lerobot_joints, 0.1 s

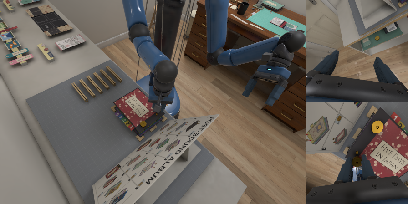R joints -36 45 63 0 -108 -159, 563 132 102, 0 0 -100, 25 -97 0, 26. L joints 54 19 122 44 -112 87, 460 494 225, 69 -15 -71, -69 -45 -58, 94. Torso joints 627. Base. Camera 926 172 670, -56 -10 -82, -30 95 8
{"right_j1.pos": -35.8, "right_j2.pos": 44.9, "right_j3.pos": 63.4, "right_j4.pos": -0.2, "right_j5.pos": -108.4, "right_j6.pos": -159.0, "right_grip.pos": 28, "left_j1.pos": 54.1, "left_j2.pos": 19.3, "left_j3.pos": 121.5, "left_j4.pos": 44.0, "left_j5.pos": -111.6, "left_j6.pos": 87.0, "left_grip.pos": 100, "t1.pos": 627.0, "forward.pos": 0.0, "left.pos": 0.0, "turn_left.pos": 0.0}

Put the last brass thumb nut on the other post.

{"right_j1.pos": -35.8, "right_j2.pos": 44.9, "right_j3.pos": 63.6, "right_j4.pos": -0.2, "right_j5.pos": -108.5, "right_j6.pos": -159.3, "right_grip.pos": 16, "left_j1.pos": 54.1, "left_j2.pos": 19.3, "left_j3.pos": 121.5, "left_j4.pos": 44.0, "left_j5.pos": -111.6, "left_j6.pos": 87.0, "left_grip.pos": 100, "t1.pos": 627.0, "forward.pos": 0.0, "left.pos": 0.1, "turn_left.pos": 0.0}
